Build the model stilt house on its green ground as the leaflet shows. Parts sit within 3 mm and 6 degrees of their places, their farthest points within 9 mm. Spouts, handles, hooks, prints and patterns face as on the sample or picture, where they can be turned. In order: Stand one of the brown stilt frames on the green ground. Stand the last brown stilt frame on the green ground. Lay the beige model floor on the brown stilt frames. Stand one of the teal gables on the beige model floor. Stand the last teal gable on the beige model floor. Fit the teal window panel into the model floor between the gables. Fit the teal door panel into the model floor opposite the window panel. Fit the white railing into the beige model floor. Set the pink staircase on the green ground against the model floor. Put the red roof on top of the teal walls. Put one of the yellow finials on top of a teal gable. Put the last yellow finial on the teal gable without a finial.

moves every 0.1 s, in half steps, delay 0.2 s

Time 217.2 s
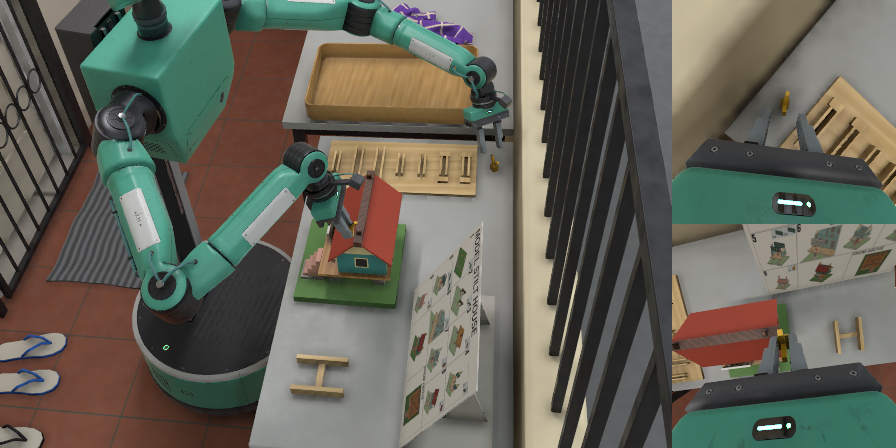C547 R479831556533594494486499401015e395808500 L572882666515592463408499461038e486814737

R508522517
R500520504
R498512500
hold
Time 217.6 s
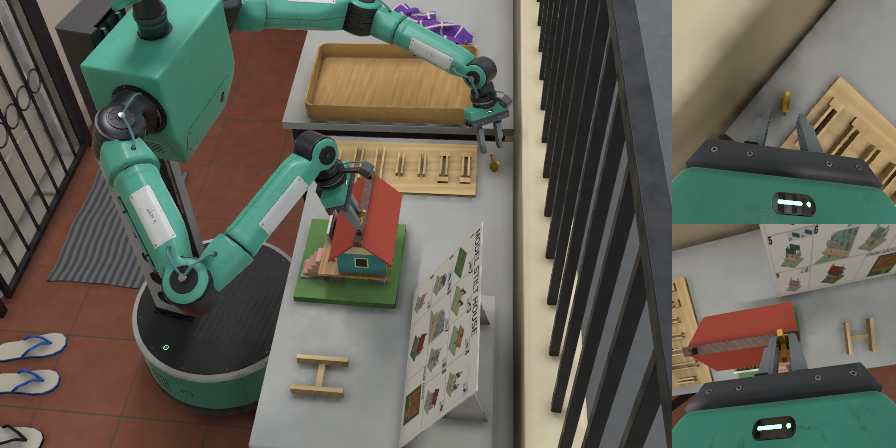C547 R482834561533594494486499401015e400810503 L572882666515592463408499461038e486814737

hold
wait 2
R496506500
R496514500
R498514500
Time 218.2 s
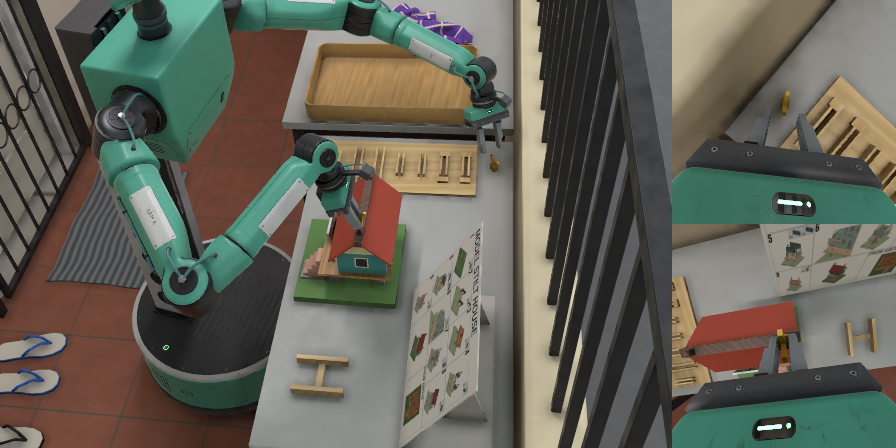C547 R482835561533594494486499401015e399811503 L572882666515592463408499461038e486814737

R500510498
R498510500
R498512500
R498508500
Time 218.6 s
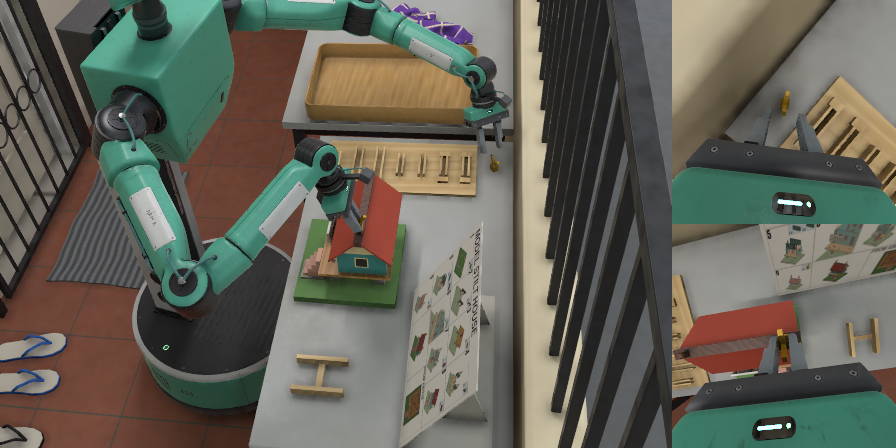C547 R482838561533594494486499401015e398812503 L572882666515592463408499461038e486814737

hold
hold
R498506500
R498514500500502500500
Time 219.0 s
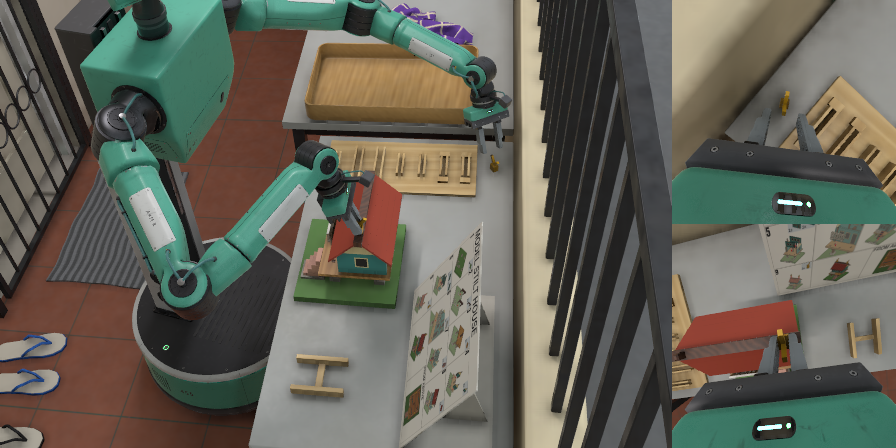C547 R482839561533594494486499401015e398813503 L572882666515591463408499461038e486814737

R498516500
R498514500
R498510498
hold
